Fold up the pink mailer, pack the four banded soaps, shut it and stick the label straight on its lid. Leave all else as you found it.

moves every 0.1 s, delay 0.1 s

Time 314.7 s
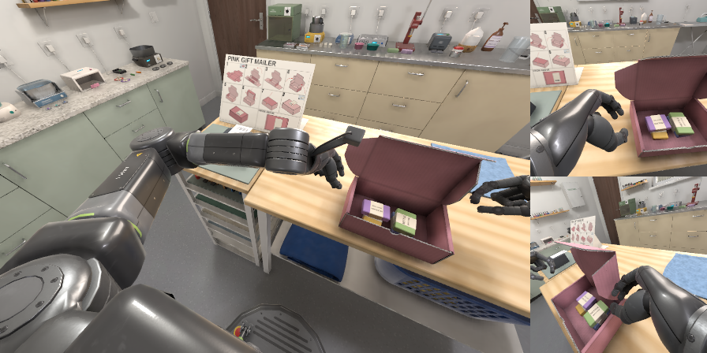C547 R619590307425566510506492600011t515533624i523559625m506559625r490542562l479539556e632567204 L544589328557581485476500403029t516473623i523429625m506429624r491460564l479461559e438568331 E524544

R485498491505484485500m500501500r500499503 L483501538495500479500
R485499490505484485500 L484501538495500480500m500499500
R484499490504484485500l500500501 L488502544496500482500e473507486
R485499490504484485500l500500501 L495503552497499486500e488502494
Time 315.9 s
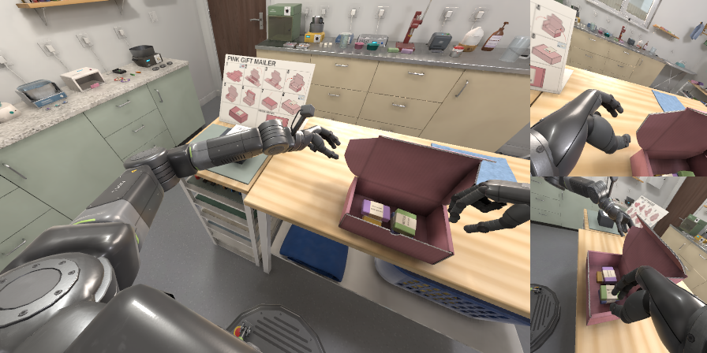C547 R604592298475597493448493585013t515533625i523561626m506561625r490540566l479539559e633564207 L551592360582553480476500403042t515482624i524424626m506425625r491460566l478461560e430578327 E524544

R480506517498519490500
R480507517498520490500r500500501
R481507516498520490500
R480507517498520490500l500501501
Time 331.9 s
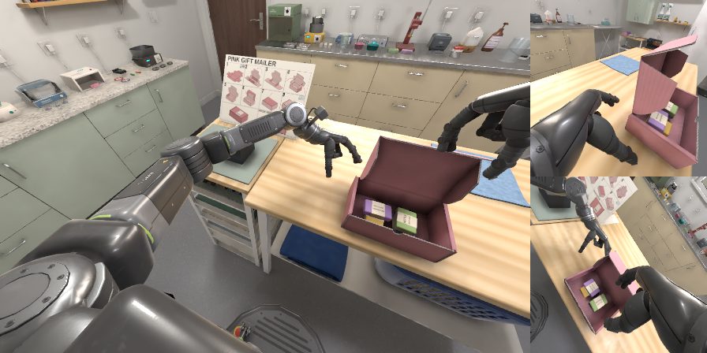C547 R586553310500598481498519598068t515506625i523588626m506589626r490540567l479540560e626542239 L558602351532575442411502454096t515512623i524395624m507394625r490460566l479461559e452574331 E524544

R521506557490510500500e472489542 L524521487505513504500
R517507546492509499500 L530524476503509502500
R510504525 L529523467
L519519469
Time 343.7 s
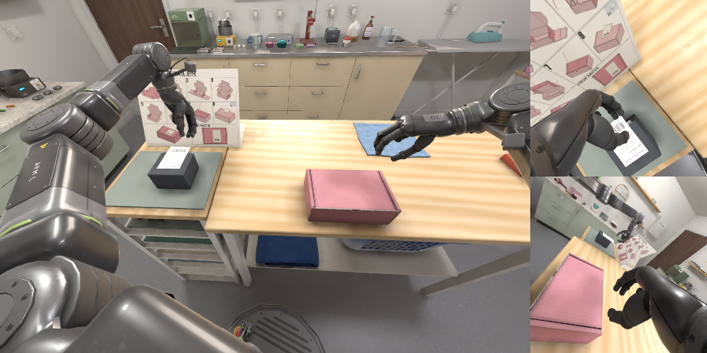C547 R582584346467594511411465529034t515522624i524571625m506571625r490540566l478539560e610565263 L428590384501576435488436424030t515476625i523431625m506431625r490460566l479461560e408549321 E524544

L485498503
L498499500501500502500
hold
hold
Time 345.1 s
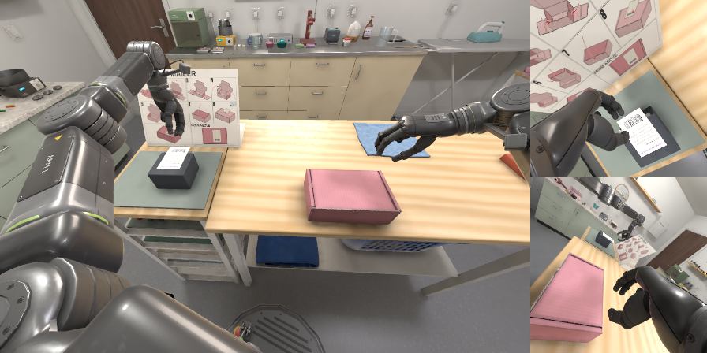C547 R583584345467594511411466529034t515522624i524571625m506571625r490540566l478539560e610565263 L419590386497574433497433426030t515476625i523431625m506431625r490460566l479461560e413547324 E524544

L504537497
L501528495e492510495
L500517488
L500509482
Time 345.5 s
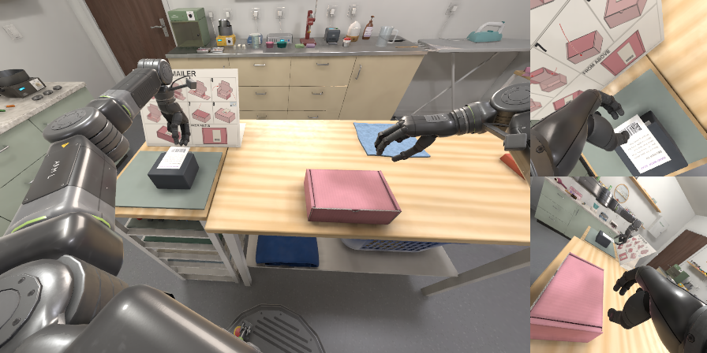C547 R583584345467594511411466529034t515522624i524571625m506571625r490540566l478539560e610565262 L420601386496574433496433426030t515476625i523431625m506431625r490460566l479461560e411552323 E524544

L500503485
L500500492
hold
Lt500496500i500502500m500502500
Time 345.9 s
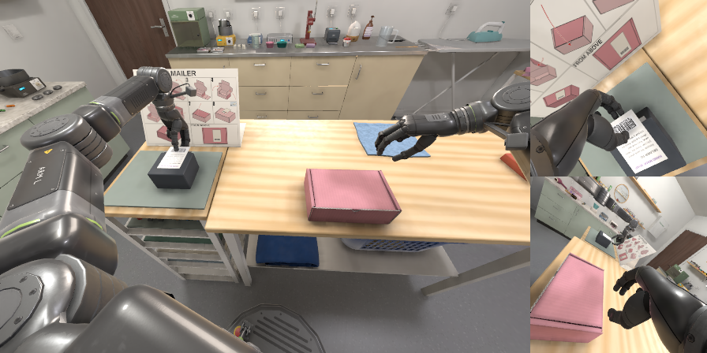C547 R583584345467594511411466529034t515522624i524571625m506571625r490540566l478539560e610565263 L420604381496574433496433426030t515476625i523431625m506431625r490460566l479461560e405553319 E524544

Lt500494500i500504500m500504500
Lt500494500m500504500
Lt500495500i500504500m500504500
Lt500496500i500504500m500504500
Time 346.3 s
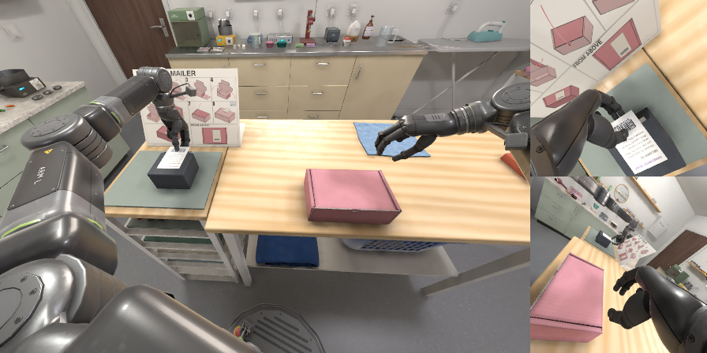C547 R583584345467594511411466529034t515522624i524571625m506571625r490540566l478539560e610565263 L420604381497574433496433426022t515471625i523434625m506434625r490460566l479461560e405553319 E524544

Li500504500m500504500
Lt500496499i500501500m500502500
Lt501488496i499505498m500505498r500500498l500500498
Lt501485495i499506498m499506497r500500497l501500497
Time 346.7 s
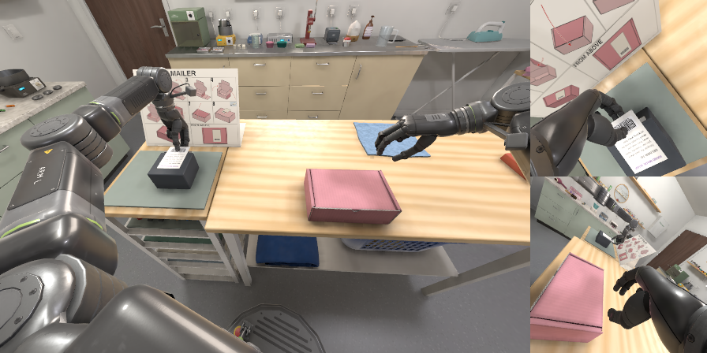C547 R583584345467594511411466529034t515522624i524571625m506571625r490540566l478539560e610565263 L420604381497574433496433426014t515467625i523438625m506438625r490460566l479461560e405553319 E524544

Lt501493498i500503499m500502499
Lt500498500i500499501r500500497l501499498
Lr500499498l500499499
Lr500499499
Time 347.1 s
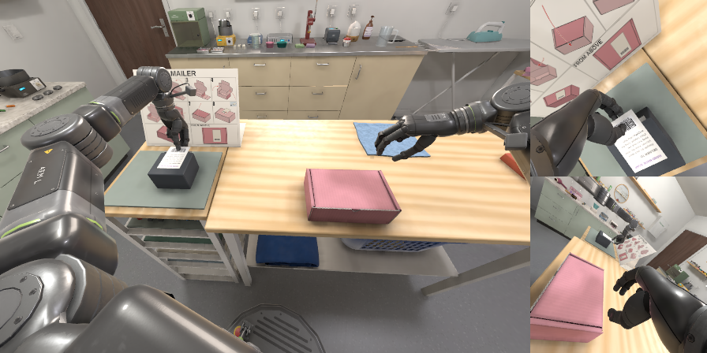C547 R583584345467594511411465529034t515522624i524571625m506571625r490540566l478539560e610565263 L420604381497574433496433426005t515461623i523441624m506442623r490460562l479460557e405553320 E524544

Lt500497499i500501500m500500501
hold
hold
Li500501500
Lt501496499
hold
Lm500501500r500500501
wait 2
L500494496
L500488494
L500480491i500502499
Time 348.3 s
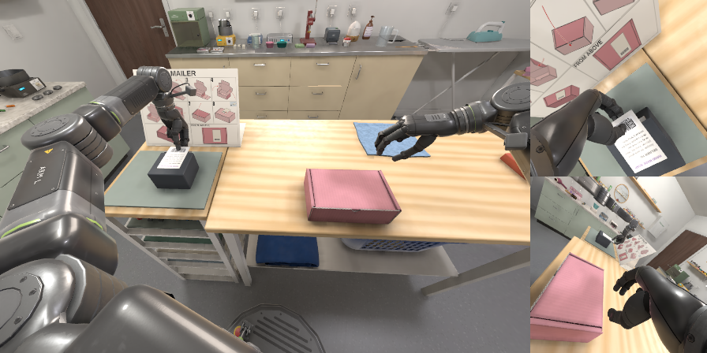C547 R583584345467594511411466529034t515522624i524571625m506571625r490540566l478539560e610565263 L420604381497574433496433426004t515461623i523441625m506442624r490459563l479460556e405553319 E524544

L500476489t500497499m500502499r500500499
L500471486t500497499i500502499
L500467486t500496499i500502500m500502499l500500499
L500465485t500495499i500502500r500500499
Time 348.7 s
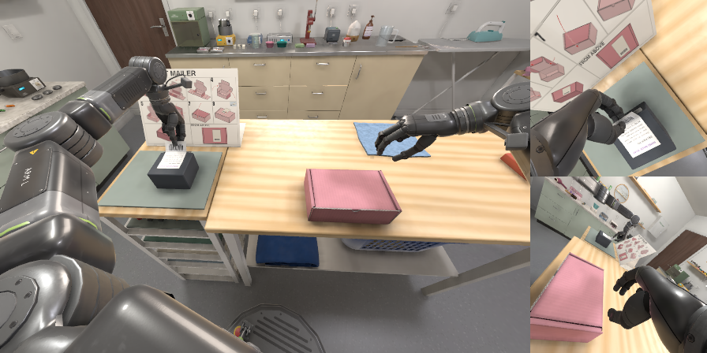C547 R583584345467594511411466529034t515522624i524571625m506571625r490540566l478539560e610565262 L420596378496574433496433426000t516457622i523443624m506443624r490459562l479460556e402551317 E524544

L500464485t500495498i500503499m500503499
L500465486t501494498i499504499m499504499r500499499
L500468488t501493497i499505498l500500499
L500479492t501491497m499505498r500499499
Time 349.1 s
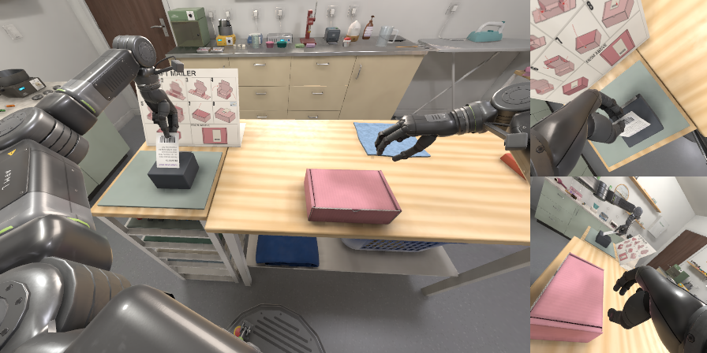C547 R583584345467594511411465529034t515522624i524571625m506571625r490540566l478539560e610565263 L419583373497575433496433426000t516456622i523444624m506444624r490459561l478460555e398548314 E524544

Lt501490496i499505498
L500498498t501489495i499505498m500505497r500500499
Lt501488495i499507498m500506497l501500499
Lt502487495m500507497r499500499
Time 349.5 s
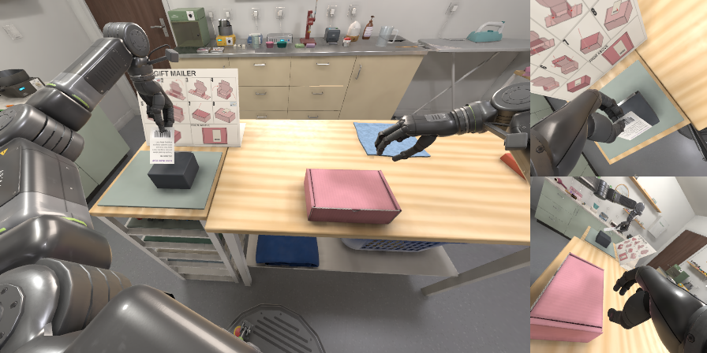C547 R583584345467594511411466529034t515522624i524571625m506571625r490540566l478539560e610565263 L419578371497574433496433426000t516455622i523444624m506444624r490458560l478460555e398546314 E524544

L508498496500504500500t502487494i499508497r499500499l500499499
L521497493500512500500t502485493m500508496r500500498
L532496491500519500500t502484493i498509497m500509496l500499499e507498505
L537496490500522500500t502483492i498510496r500499499e509496507
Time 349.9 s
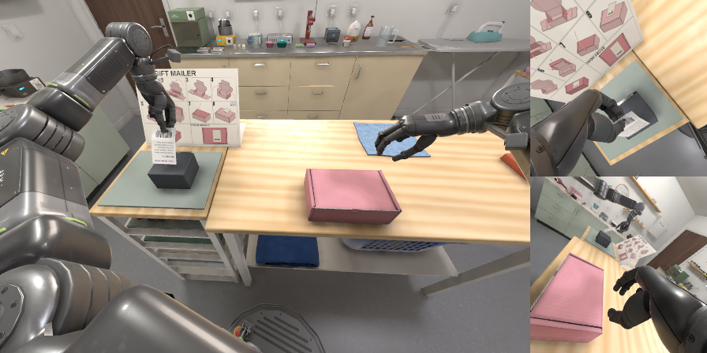C547 R583584345467594511411466529034t515522624i524571625m506571625r490540566l478539560e610565263 L422578370493574433492433426000t516455622i523444624m506445624r490458559l478459553e399546314 E524544

L537496489500522500500
L537497488500522500500t502481491i498512495m498510495r500499499l500500499
L537497488500522500500t502480490m498511494
L536498489500521500500t502479489i498512495e513493509
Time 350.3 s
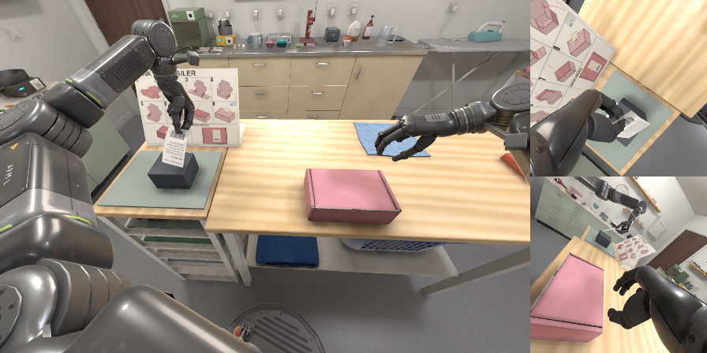C547 R583584345467594511411466529034t515522624i524571625m506571625r490540566l478539560e610565263 L435577367474574438471433432000t516454622i523444624m507445624r490458558l478459553e402545317 E524544

L537498489500522500500t503478489i498513495m500512494r500500499e513491507
L536497488500521499500t503477488i498514494
L537498488500522499500
L536499488500521500500e516491509
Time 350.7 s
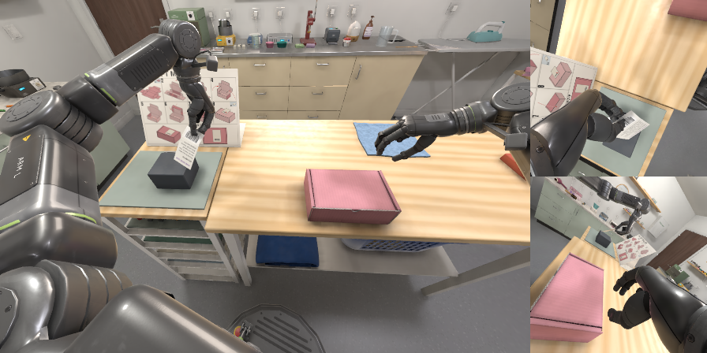C547 R583584345467594511411465529034t515522624i524571625m506571625r490540566l478539560e610565263 L448577364457574448453433442000t516454622i522444625m507445624r490458557l478459552e407543320 E524544

L536499488500521500500e517490508
L536498488500521500500
L536499487500522500500
L536499488500522500500
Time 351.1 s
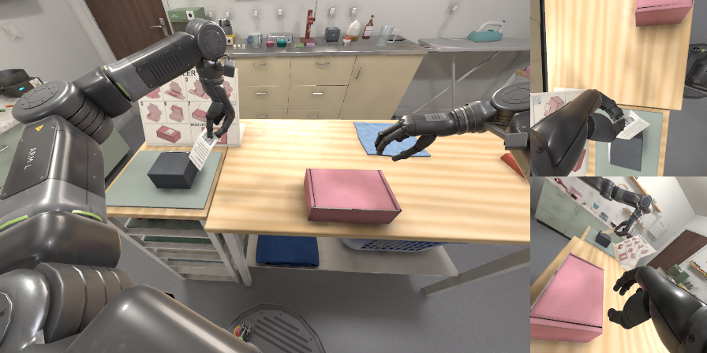C547 R583584345467594511411466529034t515522624i524571625m506571625r490540566l478539560e610564263 L460576360445574462439433458000t516454622i522444625m507445624r490458557l478459552e413540323 E524544

L535500487500522499500e522494509
Re499498501 L535499488500522499500i499514494m498512493r499499499l500499499e522488507
L534499487500522499500e523487506
L535500487500522500500
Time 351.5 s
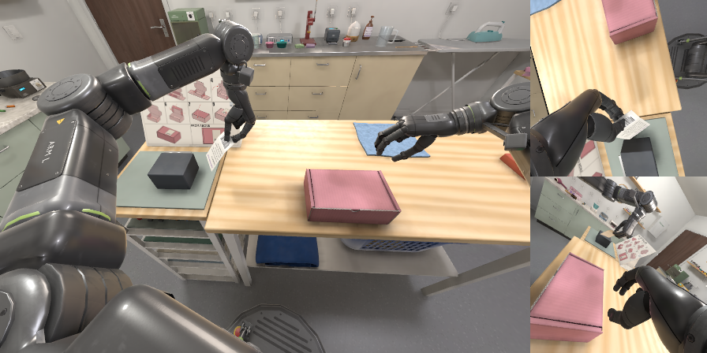C547 R583584345467594511411465529034t515522624i524571625m506571625r490540566l478539560e610565263 L473577357436574479429433477000t516454622i522444625m508445624r490457557l478459552e421538326 E524544

L535500487500522500500
L534500488500521500500
L534500488500521500500
L533500488500521500500
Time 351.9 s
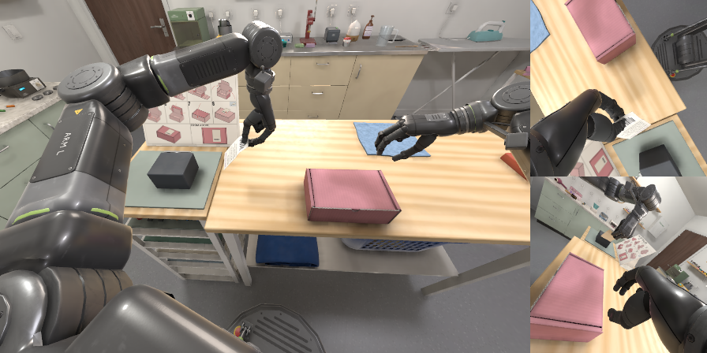C547 R583584345467594511411465529034t515522624i524571625m506571625r490540566l478539560e610564263 L486577353433574498426433498000t517454622i524445625m508445624r489457556l478458551e430536329 E524544

L534500487500522499500
L533501487500522499500
L533501488500522499500
L532501488500522500500e529498502
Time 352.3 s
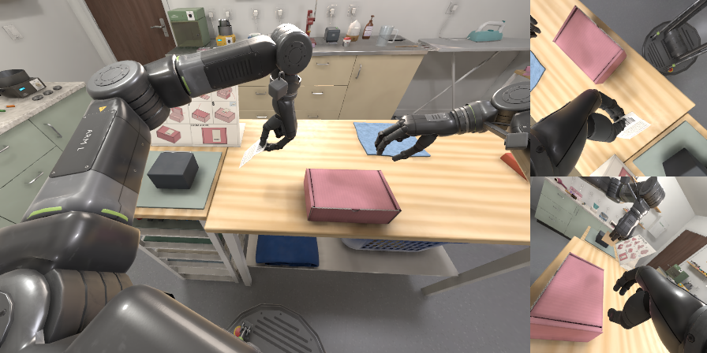C547 R583584345467594511411465529034t515522624i524571625m506571625r490540566l478539560e610564263 L499577350435574517428433519000t517454622i524445625m508445624r489457556l478458551e440536331 E524544

L532501488500522500500e530497501
L532501488500521500500e529498500
L533501488500522499500e528498499
L532500488500522499500e528501499
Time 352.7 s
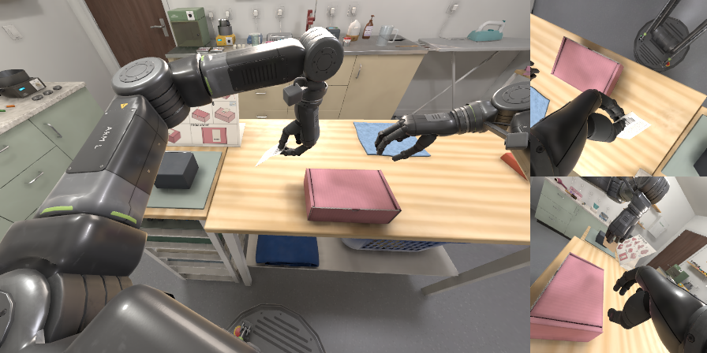C547 R583584345467594511411465529034t515522624i524571625m506571625r490540566l478539560e610564263 L511578346442574534437433538000t517454622i524445625m508445624r489457556l478458551e450535331 E524544

Re499497501 L531500488500522499500e528500498
L531502489500521500500
L531500489501522500500
L531503488500522500500
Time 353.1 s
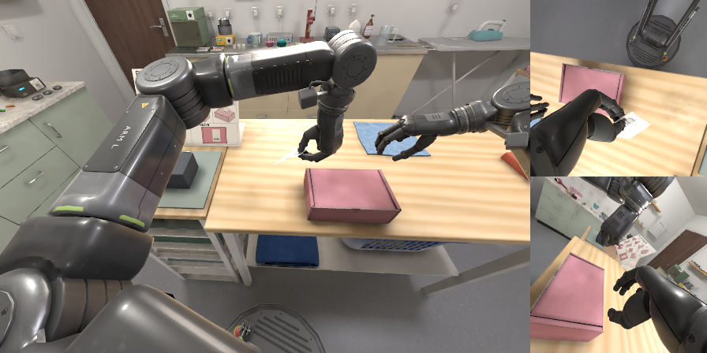C547 R583584345467594511411465529034t515522624i524571625m506571625r490540566l478539560e610564262 L524579343455575549450433555000t517454622i524445625m508445624r489457556l478458551e461535330 E524544

L531501489500522499500
L531501490500522499500
L530501490500522500500
L530501489500522500500
